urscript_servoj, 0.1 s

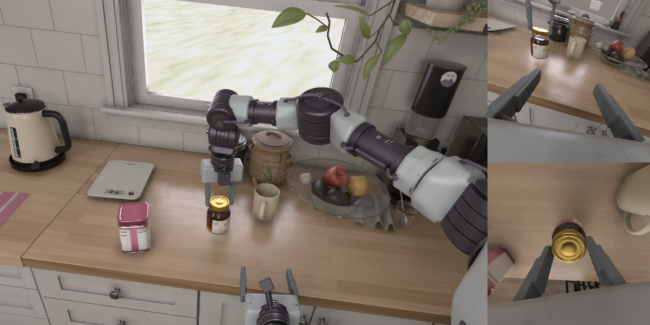R joints 99 54 -118 50 -77 17 -21, 518 -562 96, 0 0 -100, -95 -31 0, 58. L joints 41 0 -85 88 -7 -10 -138, 372 -340 78, 11 -98 -19, -99 -11 0, 98. Torso joints 826. Camera 435 208 712, 3 -85 -52, -99 -9 9
servoj([1.7338, 0.9393, -2.0609, 0.8713, -1.3473, 0.2965, -0.3718]) # right
rq_move(114) # right
servoj([0.7208, 0.0002, -1.4908, 1.5285, -0.1262, -0.1721, -2.4122]) # left
rq_move(15) # left
set_torso([0.826])

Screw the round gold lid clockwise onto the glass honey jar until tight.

servoj([1.7116, 0.9350, -2.0429, 0.8596, -1.3462, 0.2894, 0.1556]) # right
rq_move(158) # right
servoj([0.7223, -0.0011, -1.4898, 1.5257, -0.1278, -0.1709, -2.4101]) # left
